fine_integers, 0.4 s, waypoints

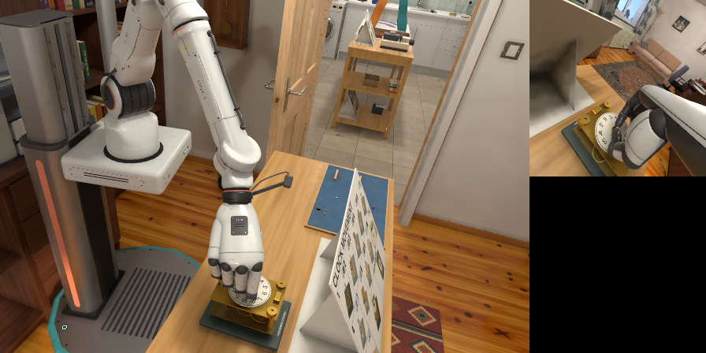R 481 -384 898, 7 -3 -100, 20 -98 4, 0, tips 25 50 155, 26 78 157, 9 64 88, -14 61 79, -31 59 72. Base. Camera 521 -917 1537, -5 84 -54, 99 13 10
48093,-38393,89810,30906,3105,1062,0,2511,5008,15546,2629,7790,15733,929,6385,8847,-1448,6111,7893,-3119,5940,7175,0,0,0

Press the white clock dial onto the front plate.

48154,-38412,89869,30891,3116,1066,281,2467,4709,15547,2551,8027,15754,926,6389,8839,-1487,6151,7881,-3070,5942,7227,-4,1,0
